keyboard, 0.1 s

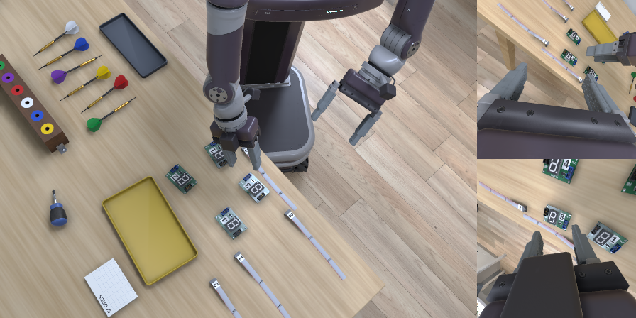R 86 978 409, 28 89 -36, -88 39 27, 52. L 283 899 465, -48 66 -58, -87 -28 41, 94. Camera 1077, 7 92 39, 100 -7 0

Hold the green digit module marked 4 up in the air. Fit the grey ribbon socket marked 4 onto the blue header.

R> a2 r1 s9 i2 e7 l3 L> a15 f8 w1 i5 q2 x40
